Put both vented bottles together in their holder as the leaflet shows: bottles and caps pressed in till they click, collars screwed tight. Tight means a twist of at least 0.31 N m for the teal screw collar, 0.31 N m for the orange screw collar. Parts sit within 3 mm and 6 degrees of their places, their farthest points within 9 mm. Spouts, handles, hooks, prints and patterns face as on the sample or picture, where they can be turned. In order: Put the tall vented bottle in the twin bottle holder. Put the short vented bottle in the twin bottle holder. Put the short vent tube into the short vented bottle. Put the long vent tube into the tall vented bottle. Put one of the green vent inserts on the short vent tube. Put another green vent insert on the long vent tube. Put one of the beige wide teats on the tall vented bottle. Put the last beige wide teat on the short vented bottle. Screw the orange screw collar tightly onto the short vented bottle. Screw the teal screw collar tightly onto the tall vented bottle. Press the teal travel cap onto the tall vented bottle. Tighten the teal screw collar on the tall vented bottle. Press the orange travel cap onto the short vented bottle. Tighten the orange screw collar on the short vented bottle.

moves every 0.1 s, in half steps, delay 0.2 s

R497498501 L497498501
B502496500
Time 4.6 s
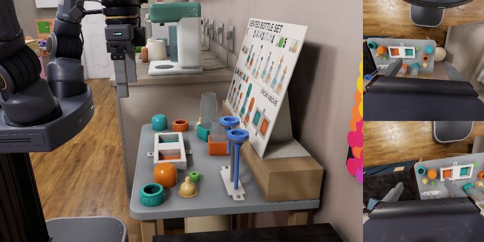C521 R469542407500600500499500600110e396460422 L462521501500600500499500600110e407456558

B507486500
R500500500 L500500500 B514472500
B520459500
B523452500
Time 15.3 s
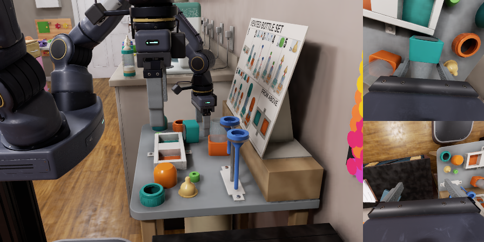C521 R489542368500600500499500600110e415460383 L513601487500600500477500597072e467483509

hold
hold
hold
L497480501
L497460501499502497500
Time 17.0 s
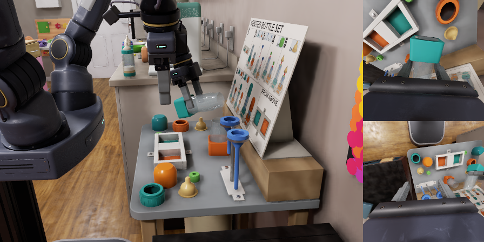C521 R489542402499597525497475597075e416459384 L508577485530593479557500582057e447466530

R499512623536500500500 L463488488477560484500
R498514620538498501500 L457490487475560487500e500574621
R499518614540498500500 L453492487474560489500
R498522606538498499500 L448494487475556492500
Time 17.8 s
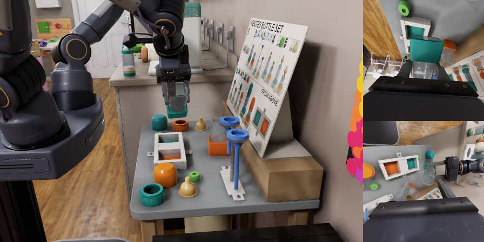C521 R490549451497573568495432573075e432465383 L492573480509573432599500514057e445490573

R498516521 L496498498500502500500
R498506508 L498500499
hold
hold
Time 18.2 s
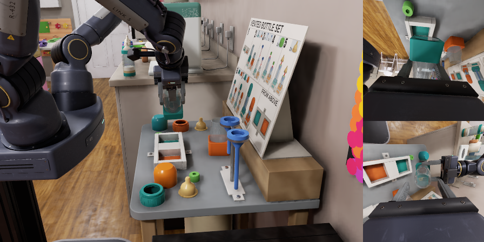C521 R490555462497569573495427569075e440468383 L489574479504570429600500506057e445495576

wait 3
R496498498
L499498497
R496498498
hold
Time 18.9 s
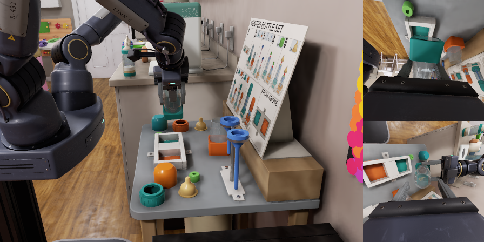C521 R490555462497569573495427569075e440468383 L489574479504570429600500506057e446495576

hold
R496510512
R496524525
R496540538
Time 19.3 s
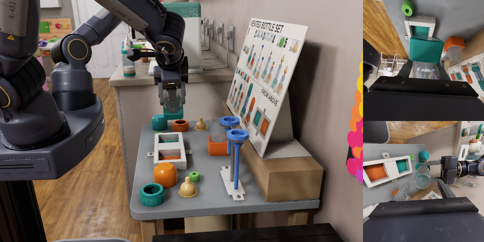C521 R490555462498569573495427569075e439468383 L489574479504570429600500506057e446495576

R495546545499502497471
R495536538
R495522524 L497498501
R497510510
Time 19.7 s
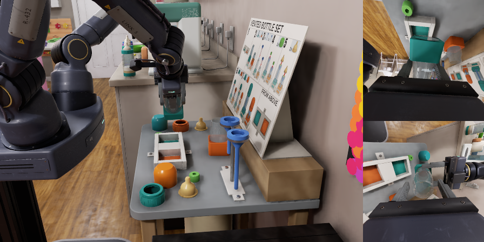C521 R489564470498569572495428569075e447472385 L489574479504570429600500506057e446494576

hold
hold
R498498499500500500490
R498498499500500500490
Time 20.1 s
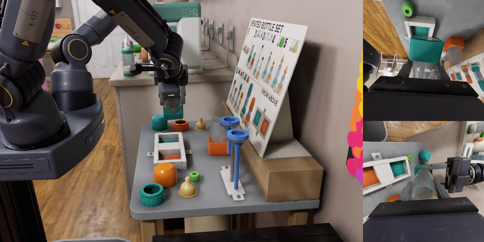C521 R489566472499569572495428569057e450474386 L489574479504570429600500506057e446495576

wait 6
L498500499500500500518
hold
hold
hold
hold
L498498499
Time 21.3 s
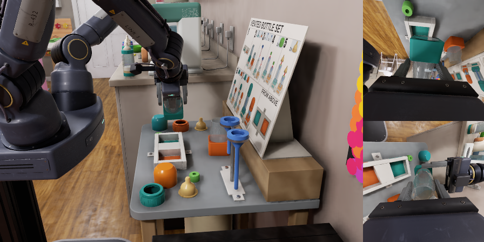C521 R489566472499569572495428569057e450474386 L489574479504570429600500506075e446495576

L497492505
L495480520
L493464541504496500500
L488448563509486500500
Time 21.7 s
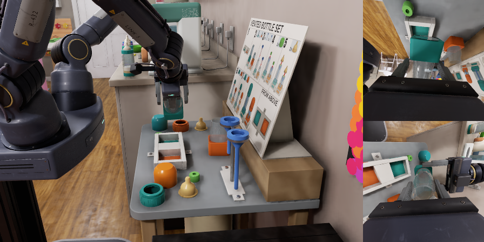C521 R489566472499569572495428569057e450474386 L489573480504570429600500506075e445494576

R497498501496500500500 L484446572519474503500
R497498501488500501500 L480456571528458507500
R496500503475498501500 L480466566533448510500
R493502505462498501500 L480474562536444513500
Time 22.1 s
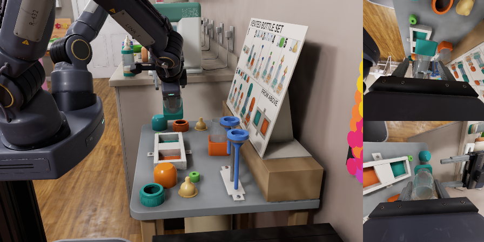C521 R489566473498571571495429571057e450473387 L487563494513577438598500520075e430483576

R492502507455500500500 L478478558533446519500
R490504506451500500500 L472480560532444521500
R491506504448498501500 L468484560529444523500
R492508507448498501500 L464484558527444527500
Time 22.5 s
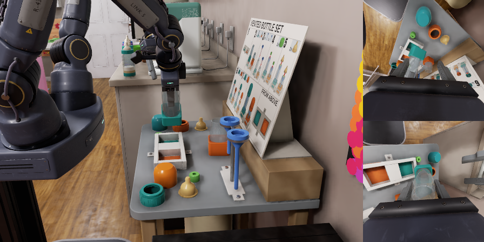C521 R488567474497587548495451587057e447466401 L483558507523591466582501557075e412463557

R493510505451500500500 L458484562523444530500
R493512505451500500500 L450486564521446530500
R492512503457500501500 L449488557515454528500
R494510504469498500500 L456492547510466521500
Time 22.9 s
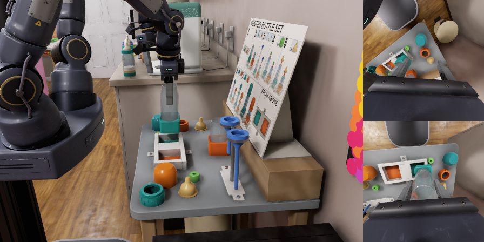C521 R487569475496599513494486599057e444463421 L475555520513599492553500585075e405458549

R496506500482500500500 L470494529504480513500
R496502498491500500500 L483496512
L495498502
hold
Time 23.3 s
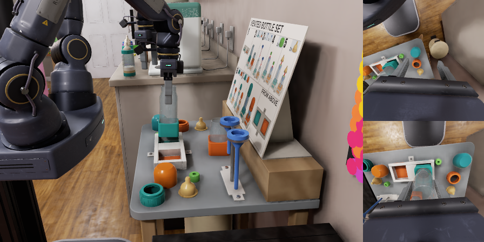C521 R486571475495600493494507600057e445465435 L468553529500600499533501594075e401457546

hold
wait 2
L499498497502500501500
hold
L497498496
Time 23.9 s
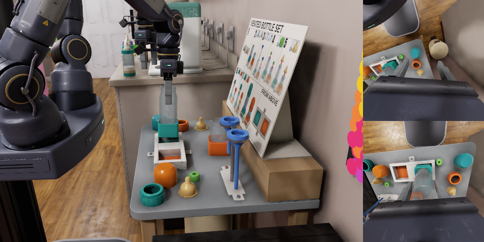C521 R486571475495600492494508600057e445466435 L468553529500600499533501594075e401457546

hold
hold
hold
R498510499502498501500
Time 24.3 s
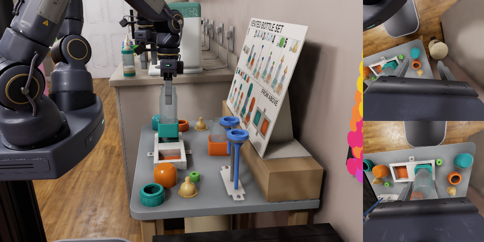C521 R486571475495600492494508600057e445466435 L468553528500600500533500594075e401457547

R498518499
R499516497
R499508497
R500506500
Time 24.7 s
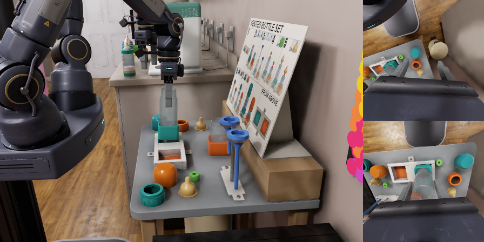C521 R486573476494600493493507600057e446466436 L468553528500600500533500594075e401457547

R501504503
R500506500503500499500
R496508496504500496500
R493512492507500495500
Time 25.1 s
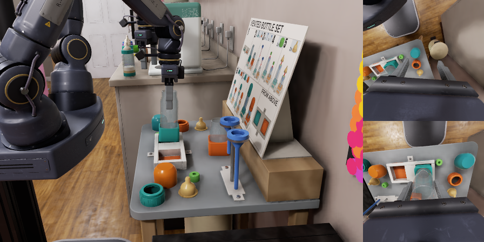C521 R486575476494600493493507600057e447467437 L468553528500600500533500594075e401457547

R491512491508500493500
R493508492
hold
hold
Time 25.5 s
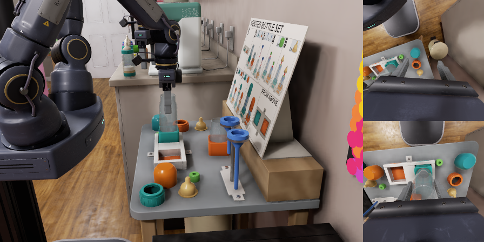C521 R485578475498600498493502600057e446466435 L468553528500600500533500594075e401457547

R497508496501502498500
R496518496504502497500
R496520496
R497516496
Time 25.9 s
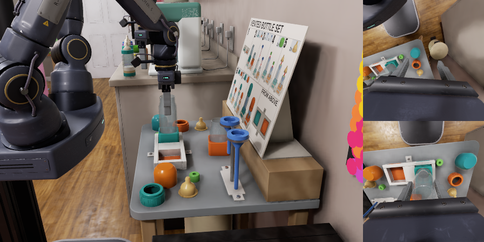C521 R485579474499600499494501600057e446466435 L468553528500600500533500594075e401457547

R499518497
R499524497
R499528497 L501500498
R499532497
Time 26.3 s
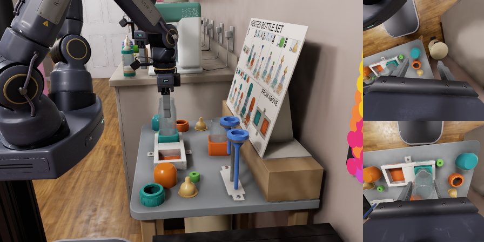C521 R485580474500600499494501600057e446466435 L467553528500600500533500594075e402457547

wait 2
R499522497
R498510499
R498506499
R498504499
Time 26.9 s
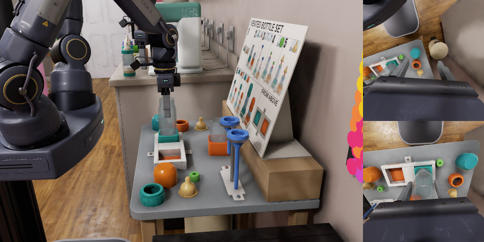C521 R485580474500600499494501600057e446467435 L467554528500600500533500594075e402457547

hold
hold
R498504499500500500509
R498504499500500500519
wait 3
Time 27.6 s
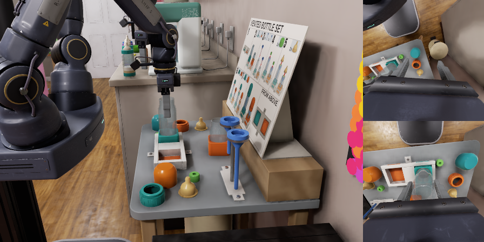C521 R485580474500600499494501600057e446466435 L468553528500600500533500594075e402457547

hold
hold
hold
hold
R498480499
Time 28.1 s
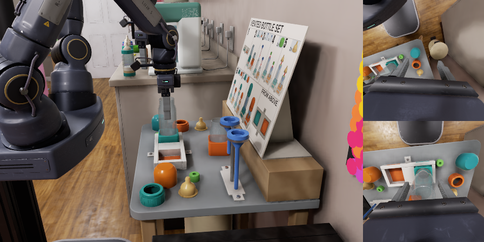C521 R485581474500600499494501600076e446467435 L468553528500600500533500594075e402457547

R498458499
R498432499
R502422496
R521438493
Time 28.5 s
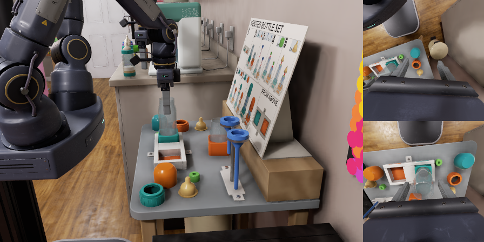C521 R485575474500600499494501600076e445465433 L468553528500600500533500594075e402457547

R543464486
R572494478
R590516471
R599532467
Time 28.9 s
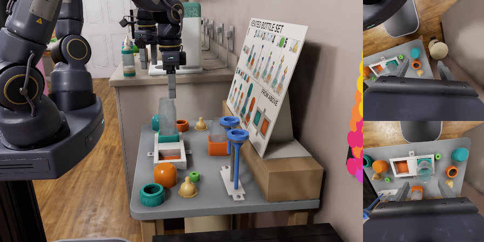C521 R491564473500600499494501600076e442462429 L468553528500600500533500594075e402457547

R598540469501498498500
R595546472
R585548473
R559544480
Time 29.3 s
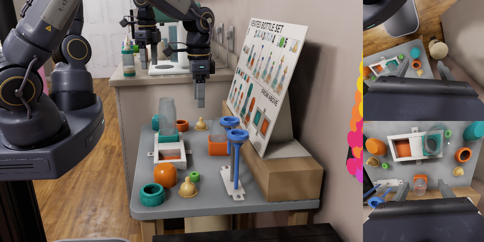C521 R512571466500600499493500600076e454471429 L468553528500600500533500594075e402457547

R535538488
R516522495
hold
hold
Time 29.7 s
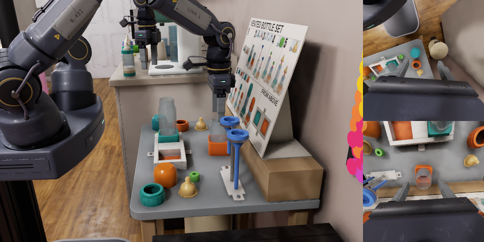C521 R524580462500600500493500600076e464480430 L468553528500600500533500594075e401457547

hold
R496514500
R496532498
R498552499
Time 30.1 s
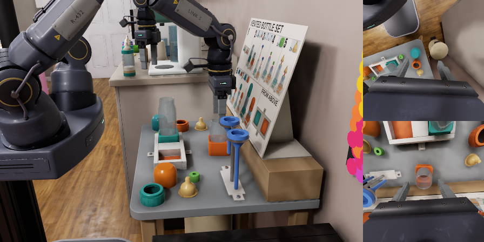C521 R524581462500600500493500600076e465481431 L468553528500600500533500594075e401457547

R498562499500500500470
R498552499
R497530496
R496512498
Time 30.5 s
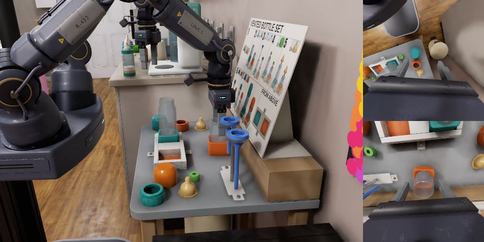C521 R524592462500600499493501600076e468486432 L468553528500600500533500594075e401457547

R498502499
hold
R498500499500500500490
R498500499500500500490
hold
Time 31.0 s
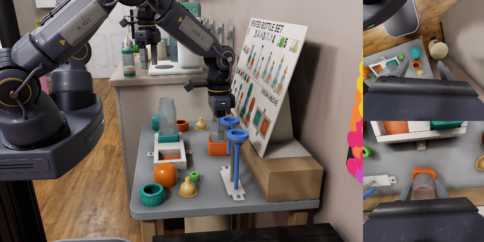C521 R524595462500600500493500600056e469487433 L468553528500600500533500594075e401457547

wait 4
R495486497
R487470494500498500500
R467458486500496500500
R443456476498496504500
R425460467496494504500
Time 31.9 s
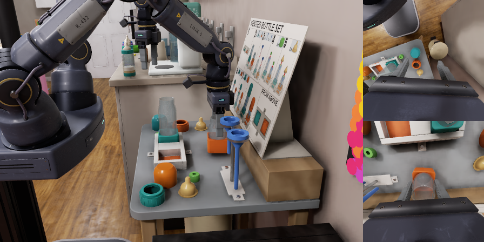C521 R522591462500600499492500600056e468485432 L468553528500600500533500594075e401457547

R416466462496492504500
R409474459495490506500
R412480458495490506500
R413486459493490505500
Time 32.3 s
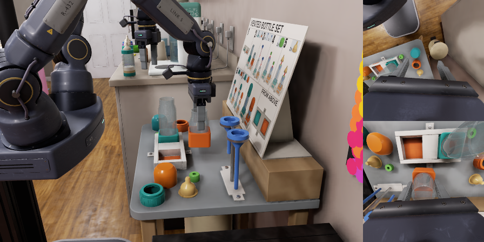C521 R506583455498600497487503599056e459474427 L468553528500600500533500594075e401457547

R421494465496492504500
R443504476
R465512485
R486510493
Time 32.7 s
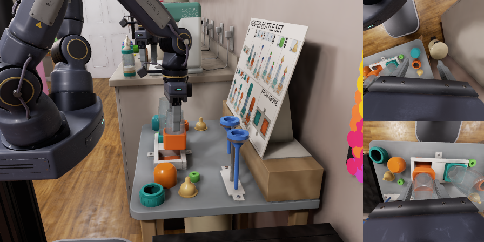C521 R489581448495600493481505598056e449466422 L468553528500600500533500594075e402457547

R495504497
R498500499498500499500
hold
hold
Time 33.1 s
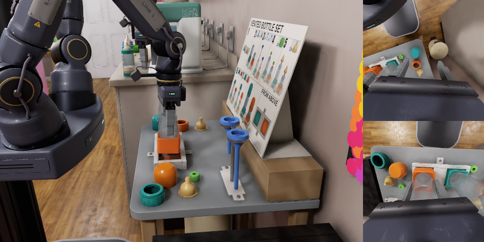C521 R487583446494600493481506598056e448465421 L468553528500600500533500594075e402457547

hold
R501510498
R501520498
R500518500
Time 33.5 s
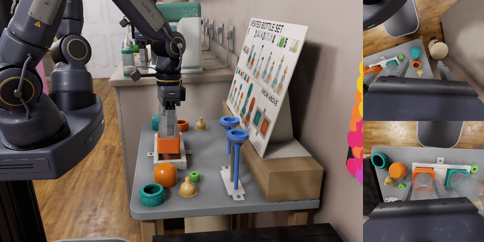C521 R487583446494600492481506598056e448465421 L468553528500600500533500594075e402457547

R500510500
R501504503
R501502503
R499506502503498499500
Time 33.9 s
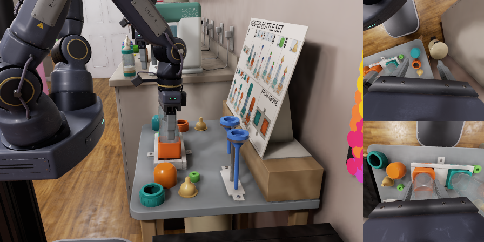C521 R487587447494600492481506598056e450467423 L468553528500600500533500594075e402457547

R496510498506498496500
R494514495507500495500
R494512495508500493500
R496508496
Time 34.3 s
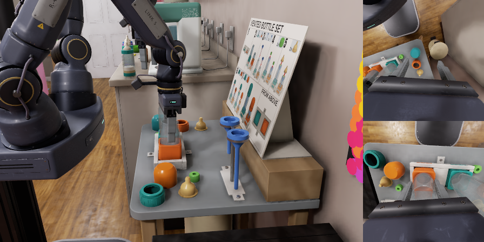C521 R487589447496600495480504598056e451468422 L468553528500600500533500594075e402457547

hold
hold
hold
R498508499501502498500
R497516496504504497500
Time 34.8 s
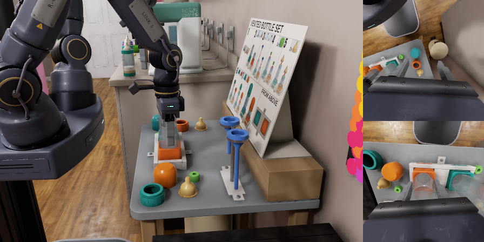C521 R487591446498600498480502598056e451467421 L468553528500600500533500594075e402457547

R497520496
R496518498
R498518499
R498524499
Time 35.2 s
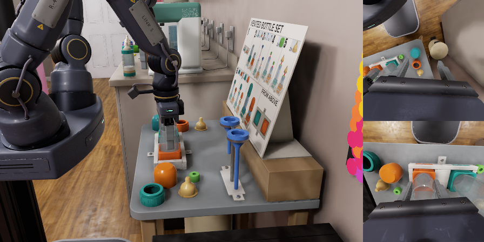C521 R487593446500600499482501598056e452468421 L468553528500600500533500594075e402457547

R498528499
R498532499
hold
R501500498
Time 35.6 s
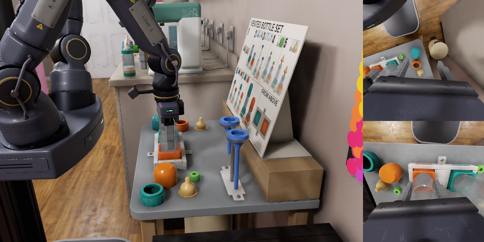C521 R487593446500600499482501598056e453469422 L467553528500600500533500594075e402457547

hold
hold
hold
hold
R502500501500500500509 L498500499
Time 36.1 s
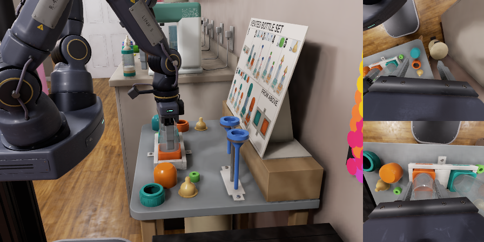C521 R487593446500600499482501598056e452469421 L468554528500600500533500594075e402457547

R502504501
R502506501500500500519
hold
hold
hold
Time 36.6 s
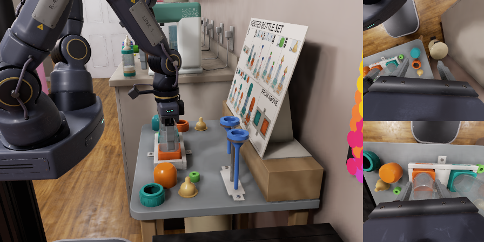C521 R487594446500600499482501598069e453469422 L468553528500600500533500594075e402457547

R496498498
hold
hold
R498480499
